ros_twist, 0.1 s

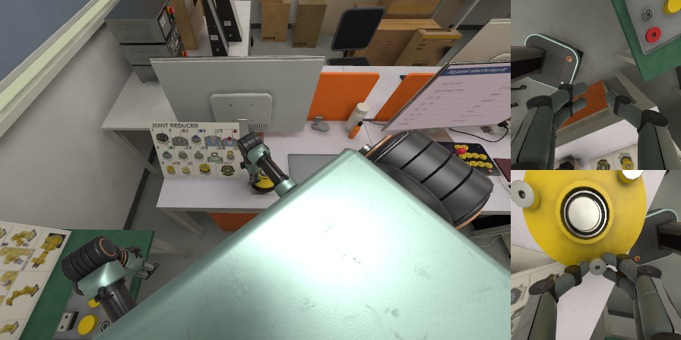R 422 -264 142, -4 -1 -100, -95 30 3, 16, tips 0 -17 146, 12 17 147, -12 16 147. L 345 230 209, 0 0 -100, 94 34 0, 24, tips 0 21 145, 12 -19 147, -12 -20 146. Base. Camera 105 -40 886, 39 -30 -87, -60 -80 0

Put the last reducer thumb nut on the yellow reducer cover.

right_twist: {linear: {x: 0.001, y: -0.005, z: 0.000}, angular: {x: -0.03, y: -0.03, z: -1.00}}
right_gripper: {position: 0.001}
right_thumb: {thumb_x: 0.000, thumb_y: 0.000, thumb_z: 0.000}
right_index: {index_x: 0.000, index_y: 0.000, index_z: 0.000}
right_middle: {middle_x: 0.000, middle_y: 0.000, middle_z: 0.000}
left_twist: {linear: {x: 0.000, y: 0.000, z: 0.000}, angular: {x: 0.00, y: 0.00, z: 0.00}}
left_gripper: {position: 0.024}
left_thumb: {thumb_x: 0.000, thumb_y: 0.000, thumb_z: 0.000}
left_index: {index_x: 0.000, index_y: 0.000, index_z: 0.000}
left_middle: {middle_x: 0.000, middle_y: 0.000, middle_z: 0.000}
cmd_vel: {linear: {x: 0.000, y: 0.000}, angular: {z: 0.00}}
